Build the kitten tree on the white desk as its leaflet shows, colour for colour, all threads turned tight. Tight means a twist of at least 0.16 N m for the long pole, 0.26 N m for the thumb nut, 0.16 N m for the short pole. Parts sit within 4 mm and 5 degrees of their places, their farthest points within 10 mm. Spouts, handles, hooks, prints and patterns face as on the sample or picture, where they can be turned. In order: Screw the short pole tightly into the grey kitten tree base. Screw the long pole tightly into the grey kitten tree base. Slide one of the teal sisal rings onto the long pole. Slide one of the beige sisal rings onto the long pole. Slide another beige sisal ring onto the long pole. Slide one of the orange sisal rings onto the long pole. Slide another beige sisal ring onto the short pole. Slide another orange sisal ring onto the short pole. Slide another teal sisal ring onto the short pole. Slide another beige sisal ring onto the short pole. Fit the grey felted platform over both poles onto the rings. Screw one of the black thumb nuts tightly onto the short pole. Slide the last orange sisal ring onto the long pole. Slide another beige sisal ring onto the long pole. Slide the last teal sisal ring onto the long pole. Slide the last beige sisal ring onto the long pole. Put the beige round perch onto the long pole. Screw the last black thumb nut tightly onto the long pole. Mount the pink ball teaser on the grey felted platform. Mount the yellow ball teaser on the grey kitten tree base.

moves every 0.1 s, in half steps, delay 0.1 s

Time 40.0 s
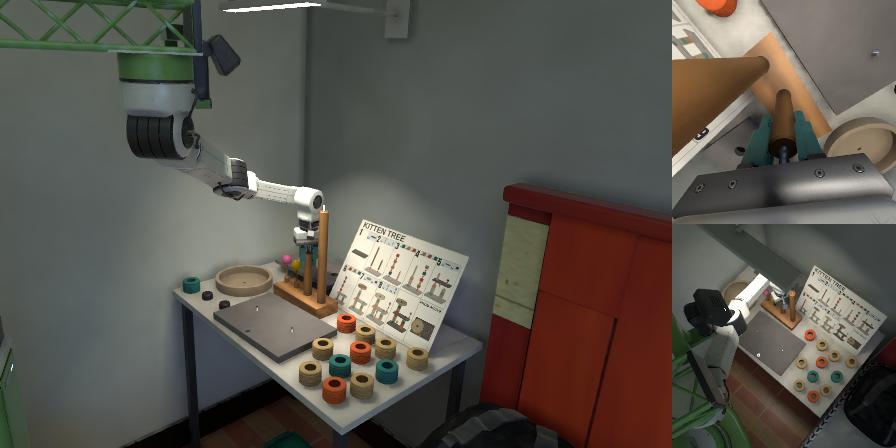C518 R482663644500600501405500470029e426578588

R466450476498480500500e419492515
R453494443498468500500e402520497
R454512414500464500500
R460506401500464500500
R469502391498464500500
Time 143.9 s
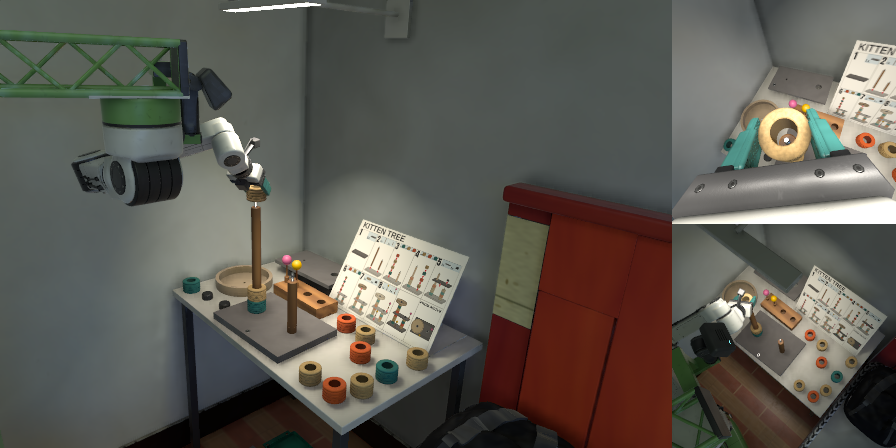C518 R443599623523564573596500471059e350573559

R500508498
hold
hold
hold
R500508500
R500518500
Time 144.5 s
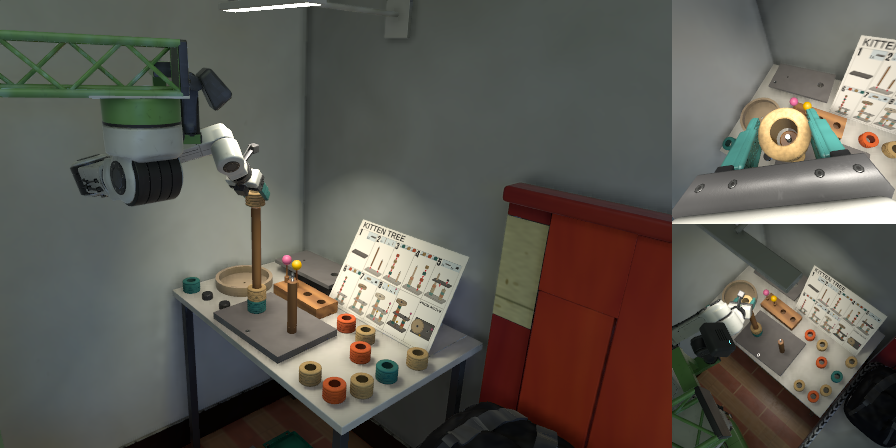C518 R443601623522564574596500471059e350574559

R500528498
R500538498
R500558500
R500580500
R500594500
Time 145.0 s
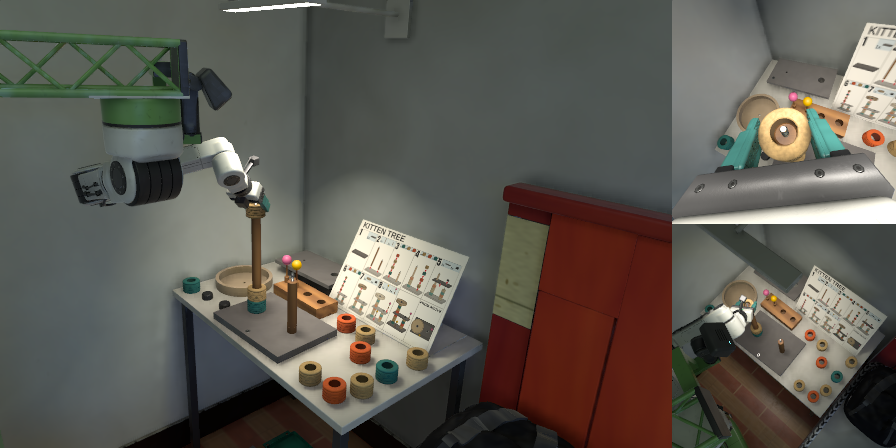C518 R443612623522564573596500471059e350579557

R498602500
R498604500e508560475
R498604500e510560474
R500604500e512556474
R498602500e513550476
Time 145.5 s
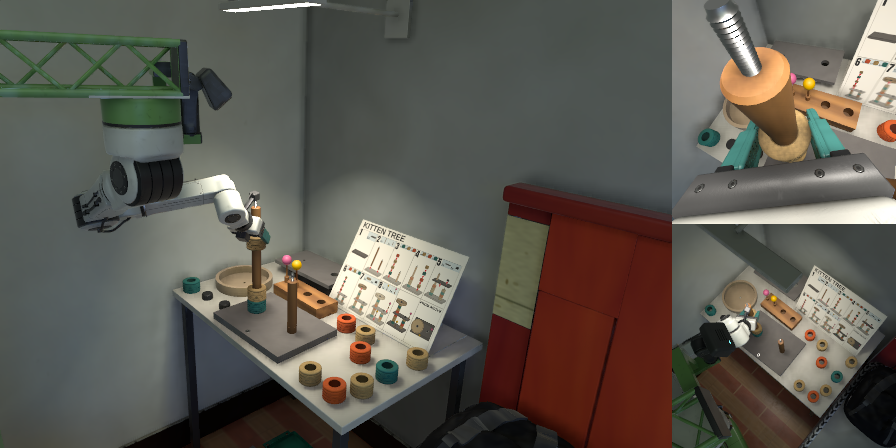C518 R443639623522564574596500471059e352594551

R498602498e515550477
R498600498e517548477
R500588500e519542480
R500572500e516532485
R498550500e512522490
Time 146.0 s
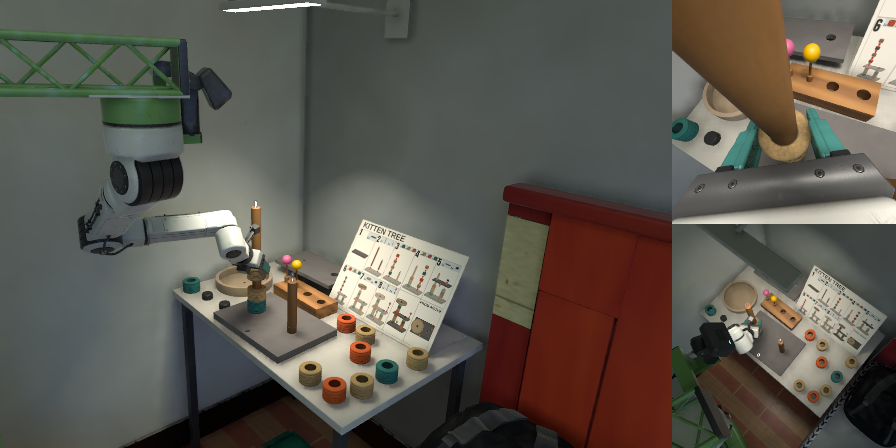C518 R443664623522564574596500471059e356607545

R498530500e508514493
R498514500
R500504500
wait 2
R500500500500500500523
hold
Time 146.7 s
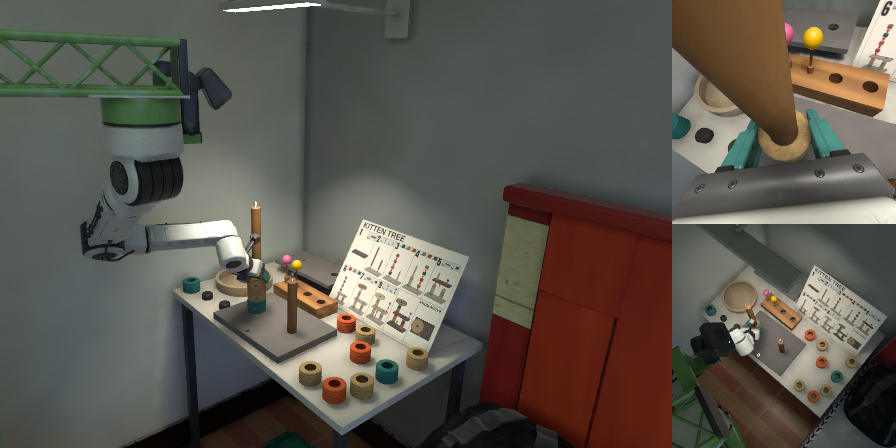C518 R443670623522564574596500471059e358610543

hold
hold
hold
hold
hold
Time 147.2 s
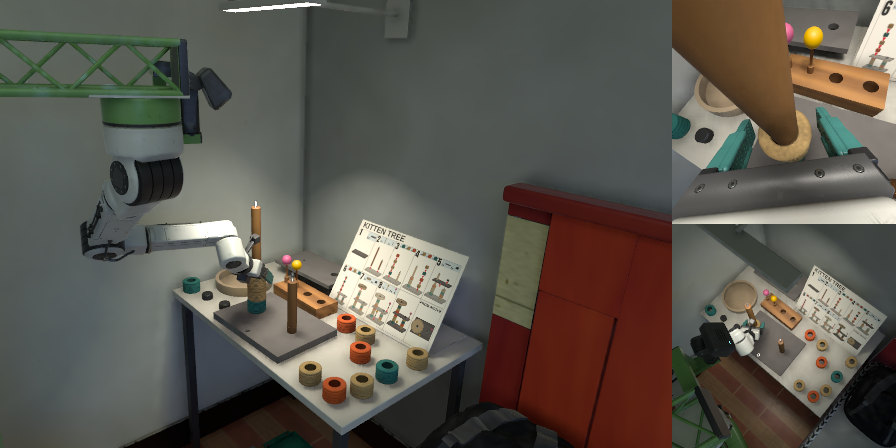C518 R443670623522564574596500471082e358611543

hold
R493492478
R488482454
R490468432500498500500
R505456423e478508469
R536446438498494502500e512520492
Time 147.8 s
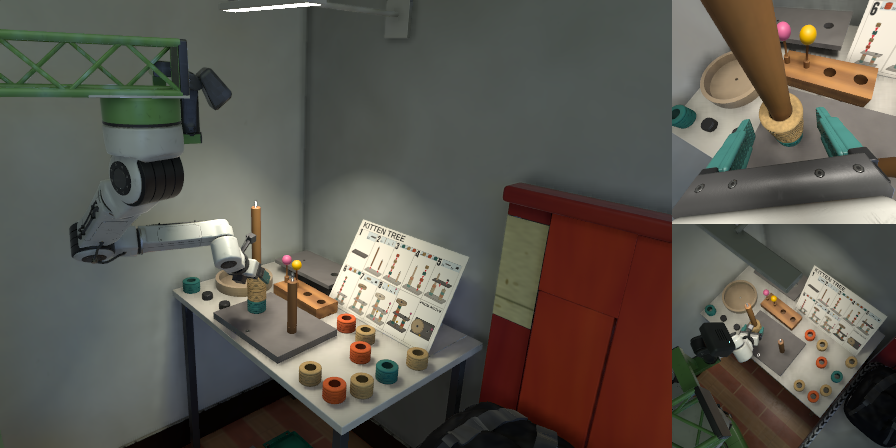C518 R442666612522564574596500472082e353610539

R567440464498492502500e551528521
R590442483500490500500
R597448495500490500500
R602460504500490500500
R602470512500490500500e612518547
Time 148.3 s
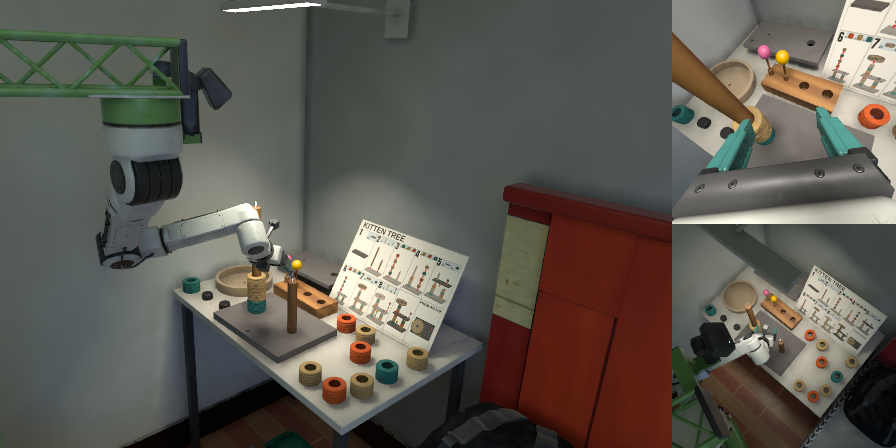C518 R461651606516565574598500479082e367617544

R603488515502490500500e617516538
R603508515502490500500
R599534508500490500500
R592552500500490498500
R584568492502490498500
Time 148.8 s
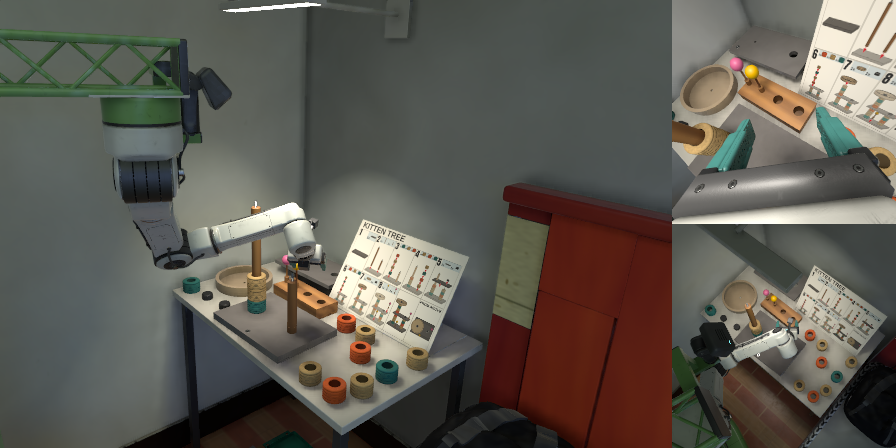C518 R488653609508565575599500489082e397620554

R578576489502490498500
R572582487500492500500
R567584486500492500500
R561584483502492498500
R557582482502492498500
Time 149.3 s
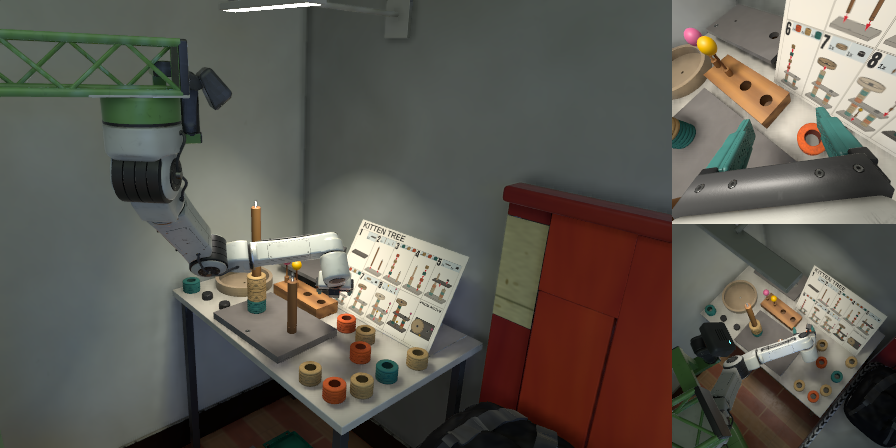C518 R507674605501565576600501498082e421623551

R546568488500494500500
R530546492
R515522497
R504508499500500498500
hold
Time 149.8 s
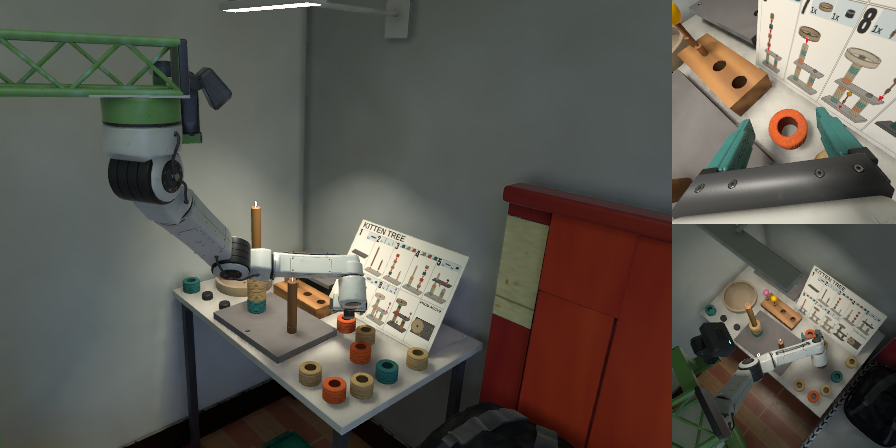C518 R516687603498565576600501502082e437622547

hold
hold
R501512506
R501528513
R500536516
R500538516500500500471
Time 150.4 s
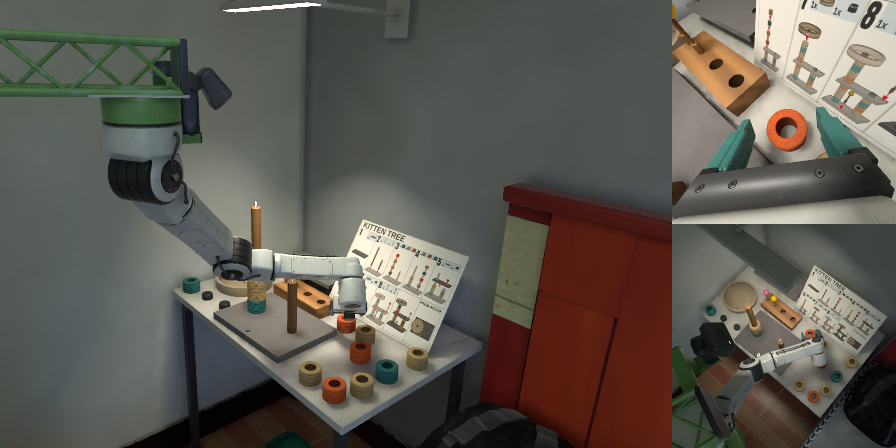C518 R516690604498564576600500502082e439622546

R500536516
R501530513
R500516508
hold
hold
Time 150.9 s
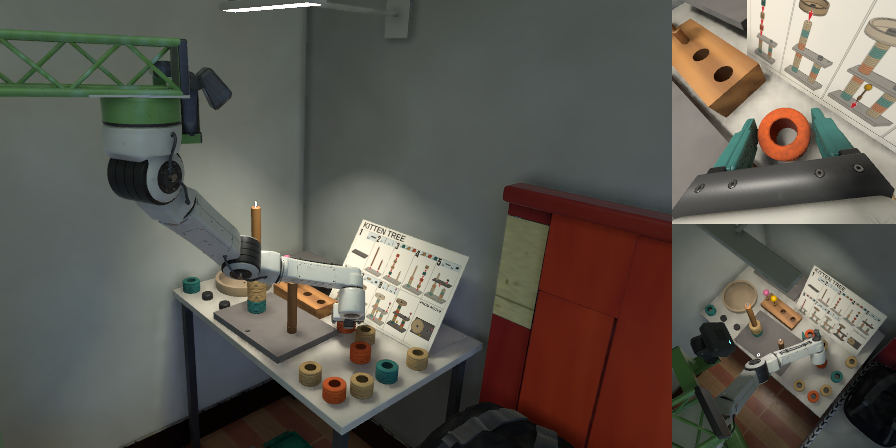C518 R516698608498564576600500502066e444621545

hold
hold
R500474500500500500491
R498446502
R486418507500502500500
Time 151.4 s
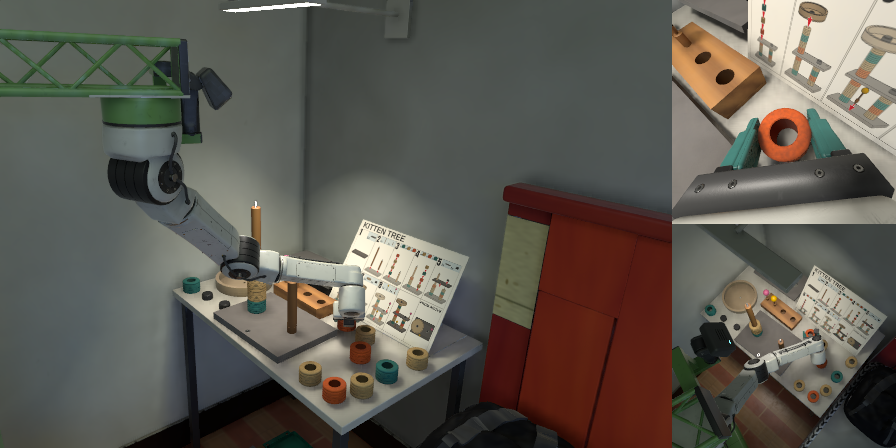C518 R516695608499564576600500502060e443621545

R473402512500506500500
R457398519500510500500
R443402524500514500500
R439404527502514500500
R439404525502514500500
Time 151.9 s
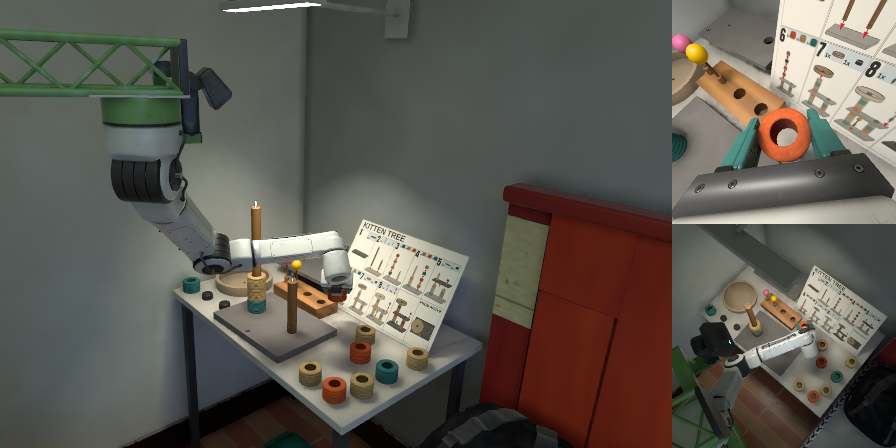C518 R506670612505565576600500493060e423622552

R440404522500516500500
R440404522500516502500
R440402522500514502500
R440402520500514500500
R439402517500516500500
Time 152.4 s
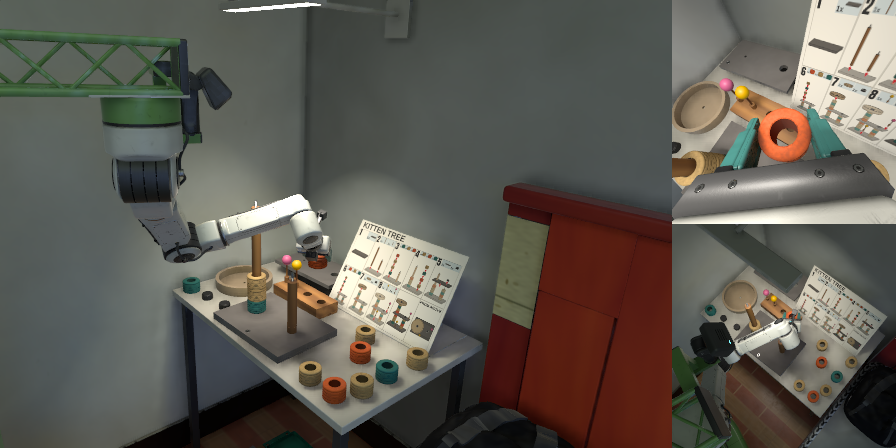C518 R491645617515564575598500480060e401617558

R439402517500516500500
R441402516500514500500
R441400516500514500500
R440402513500516500500
R438402513500516500500
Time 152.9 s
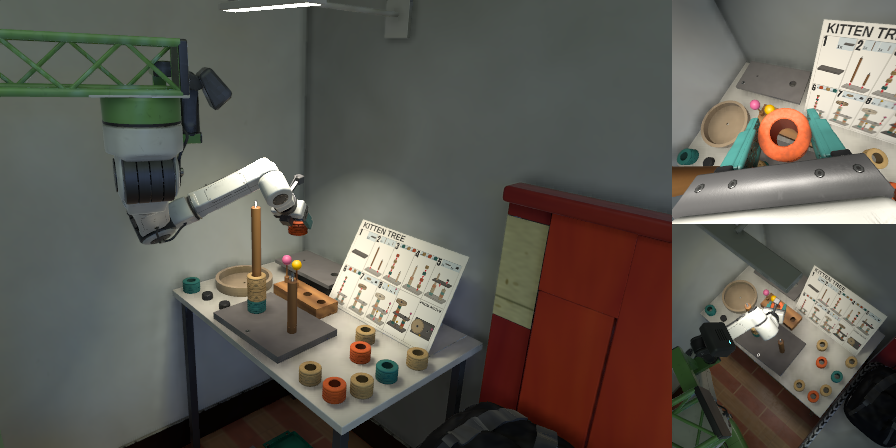C518 R475619621526564572594500466060e383606562

R434404512500516500500
R432408510500516500500
R425416508500516500500
R420432503500516500500
R421472497500514500500
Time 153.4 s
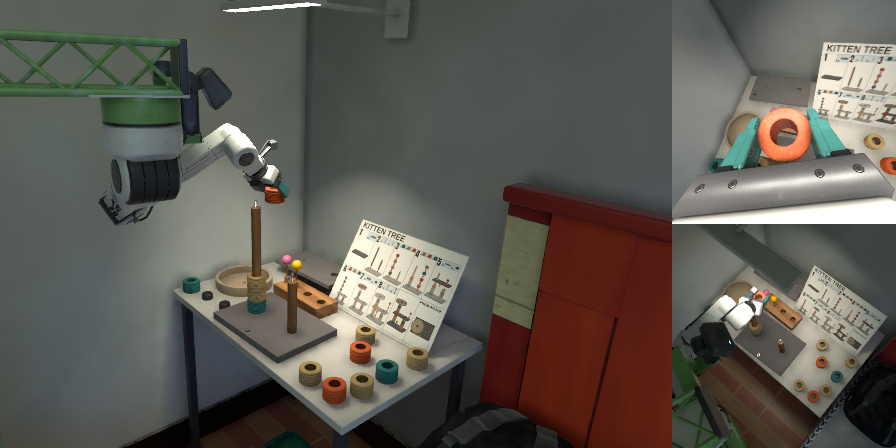C518 R457596623536564568588500453060e365593562

R430512493500512500500
R458536495
R482538498
R498526500
hold
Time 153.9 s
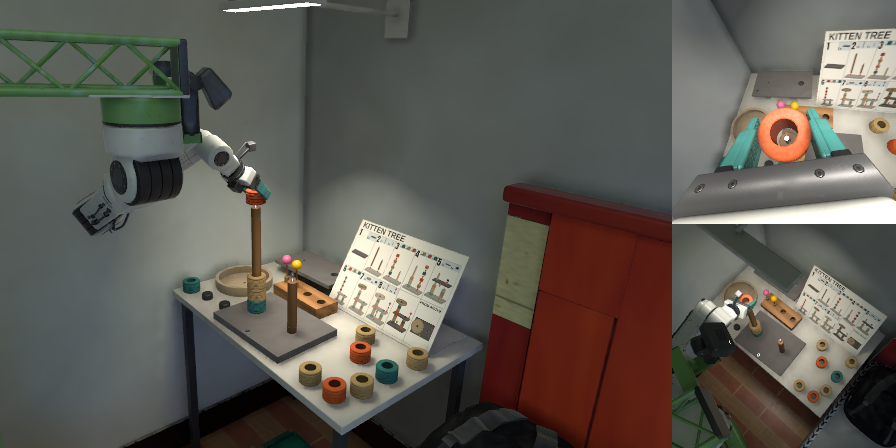C518 R445600622541564565585500447060e353596551

hold
R500500500
hold
R500504500
R498514500
R498524500
R500532500
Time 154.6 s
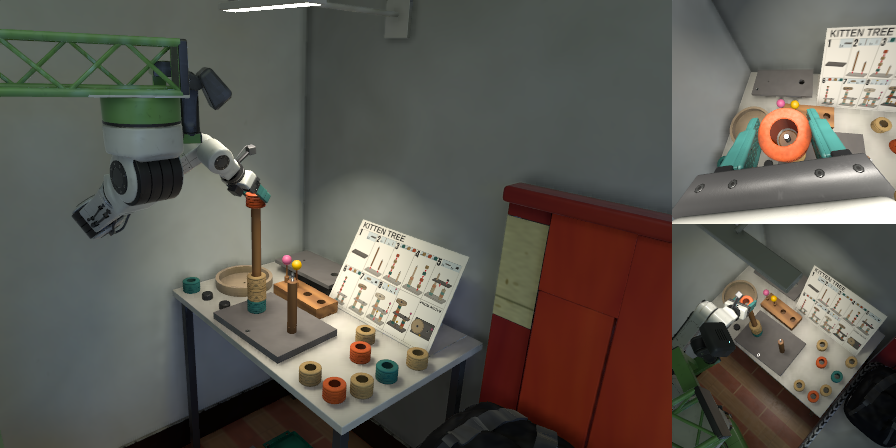C518 R444603622540564565585500447060e353599549

R502548500e496518483
R500572500e480500481
R498590498e474492480
R498598498e477492483
R500602500e487506483
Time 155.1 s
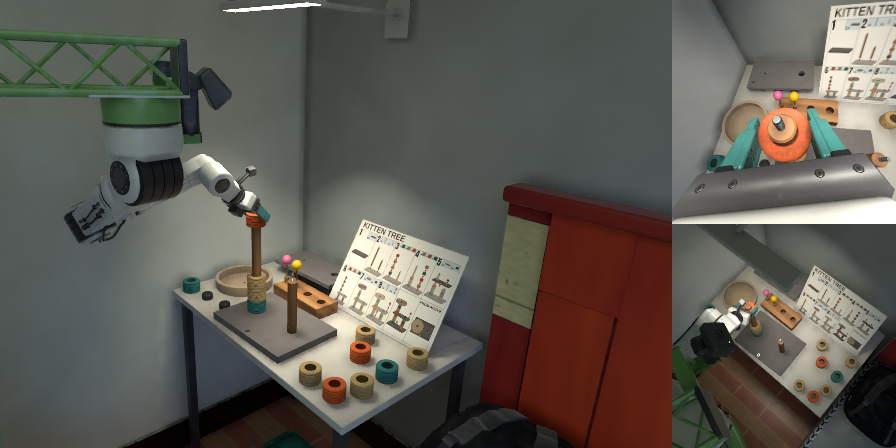C518 R444620622540564565585501447060e350600545

R500604500e492506488
R500604498e501518486
R498602498e506526483
R500594498e506514493
R500580500
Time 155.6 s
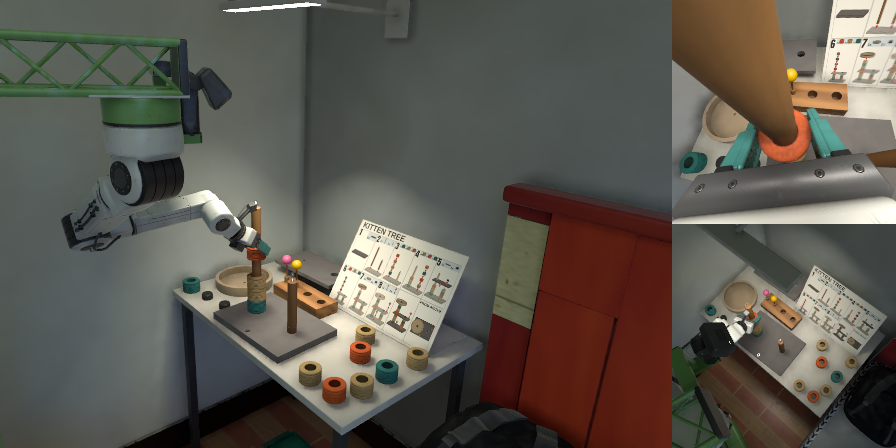C518 R444648622540564565585500447060e349604541

R498560500
R500540498
R500520500
R500508498
hold
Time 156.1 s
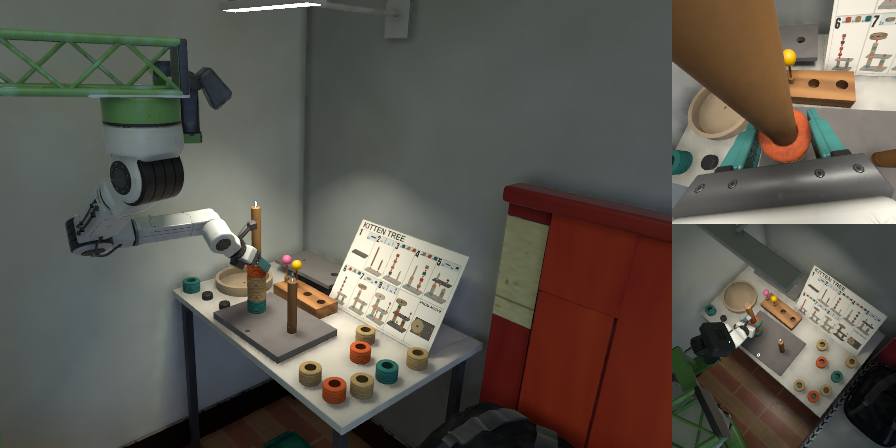C518 R445660622540564565585501447060e351607540

hold
hold
R500500500500500500522
hold
hold
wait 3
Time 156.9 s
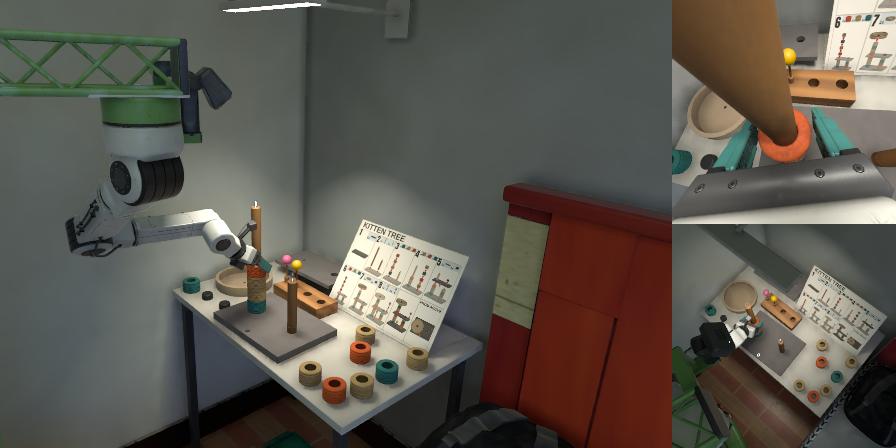C518 R444660622540564565585500447076e351607540

hold
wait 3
R488492481
R476482460
R471466436500502500500
R483454420498506500500e455486453
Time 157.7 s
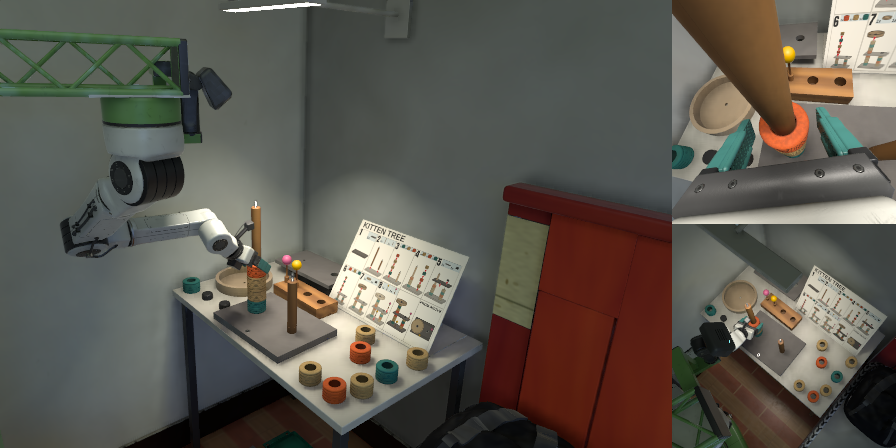C518 R442658618540564565585500447082e348606537

R517442424500510500500e475490476
R556438434500514500500e502494511
R584446445500518500500e525500536
R595458449498518500500e541508548
R603476453500518500500e556518551
